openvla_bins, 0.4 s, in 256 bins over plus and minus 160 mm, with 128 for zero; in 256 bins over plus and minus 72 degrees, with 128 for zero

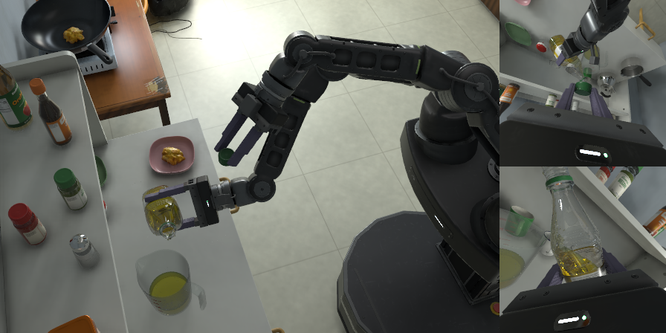R -226 113 1284, -97 25 -2, -23 -93 -30, 73. L -46 -27 1129, -56 76 32, 61 64 -46, 35. Camera 2048, -1 -57 -82

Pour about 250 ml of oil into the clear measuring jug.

157 127 135 98 134 114 155 128 128 128 128 128 128 0
